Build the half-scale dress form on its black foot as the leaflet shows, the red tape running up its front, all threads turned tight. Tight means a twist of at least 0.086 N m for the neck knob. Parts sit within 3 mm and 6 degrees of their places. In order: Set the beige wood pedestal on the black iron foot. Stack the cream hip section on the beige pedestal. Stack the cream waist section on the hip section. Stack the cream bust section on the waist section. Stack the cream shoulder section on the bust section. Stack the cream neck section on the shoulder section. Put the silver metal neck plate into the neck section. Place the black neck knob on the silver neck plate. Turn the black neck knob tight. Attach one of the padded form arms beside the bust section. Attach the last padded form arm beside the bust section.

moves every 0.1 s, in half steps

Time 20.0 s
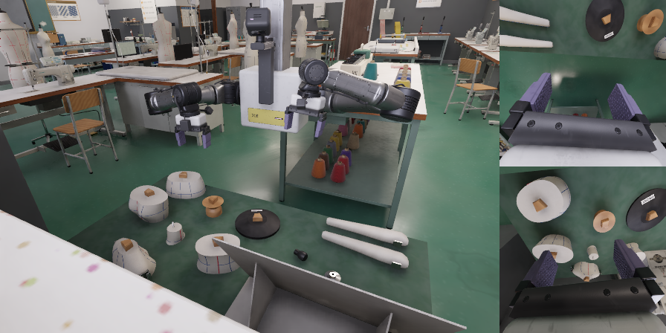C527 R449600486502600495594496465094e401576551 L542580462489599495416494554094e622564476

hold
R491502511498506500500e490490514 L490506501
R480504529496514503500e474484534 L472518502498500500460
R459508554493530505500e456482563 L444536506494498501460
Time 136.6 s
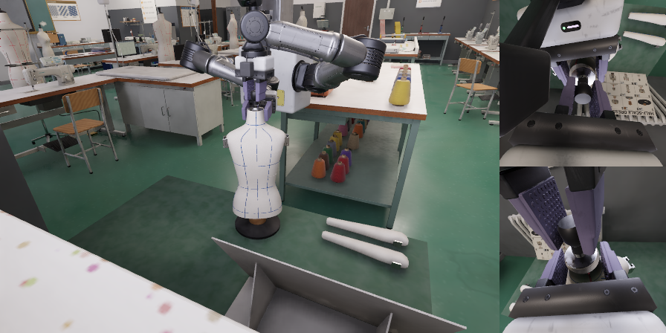C527 R504561446477520405403500524054e450530534 L504550448500600500577500437026e582527461

L500500500500576500500
hold
hold
L500500500500500500500
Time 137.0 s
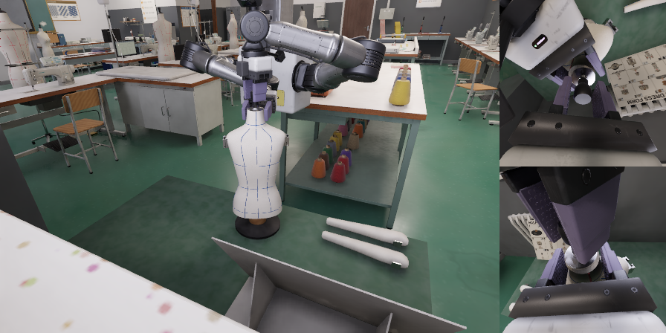C527 R504561446477520405403500524054e450530534 L504550448500600500552500415036e581528460

hold
hold
hold
L500500500500450500500
L500500500500402500500
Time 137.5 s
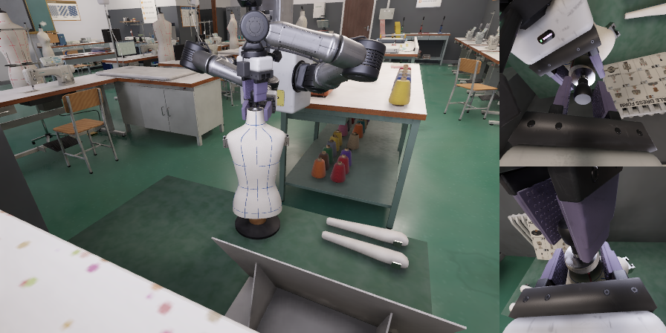C527 R504561446477520405403500524054e450530534 L504550448500600500570500428036e581528460

L500500500500376500500e503482506
L500500500500376500500
L500500500500374500500
L500500500500374502500e505484505
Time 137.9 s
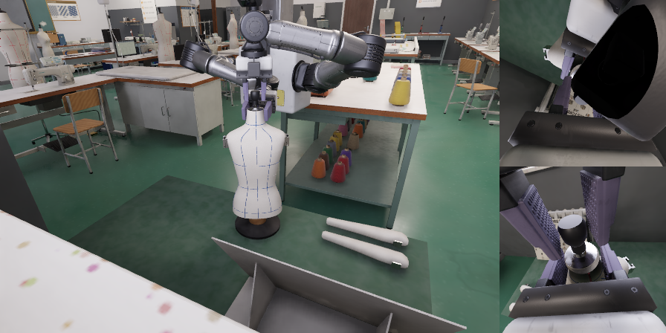C527 R504561446477520405403500524054e450530534 L504550448500600500600500508036e582525461

L500500500500374502500
L500498500500376500500
L500500500502376500500e501482508
L498500500500374500500
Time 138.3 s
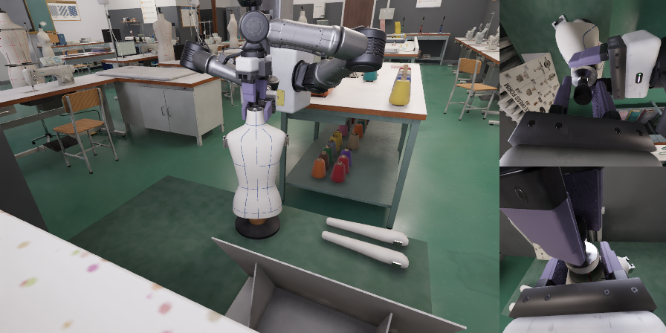C527 R504561446477520405403500524054e450530534 L504550448500600500557500582036e583522463

L500500500500374500500
L500500500500374500500
L500500500500374500500e503480510
L500498500500376500500
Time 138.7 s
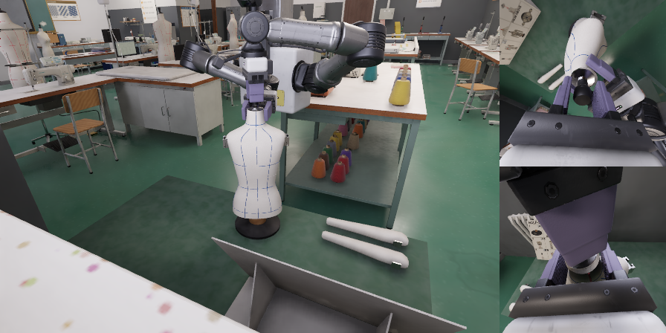C527 R504561446477520405403500524054e450530534 L504550448500600500472500596036e583518464

L500498500500376500500
L500500500500374500500e501478510
L500500500500374500500
L500498500500374500500
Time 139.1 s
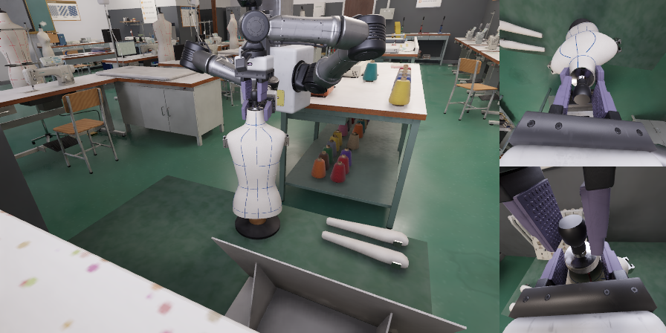C527 R504561446477520405403500524054e450530534 L504550448500600500408500539036e583514466

L500500500500376500500e500476512
L500500500500374500500
L500500500500374500500
L500500498500374500500
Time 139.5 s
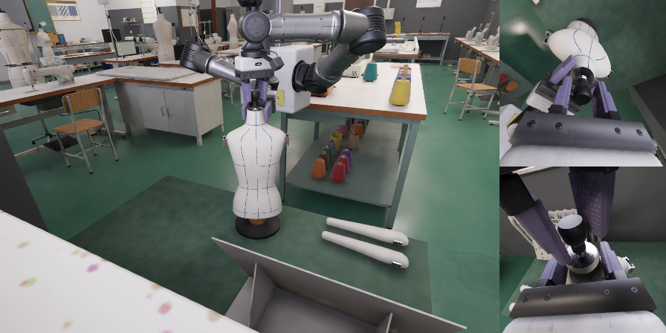C527 R504561446477520405403500524054e450530534 L504550448500600500412500453036e583510469

L500500500500376500500e496472515
L500500500500384500487
L500498500500424500500
L500500500500468500500
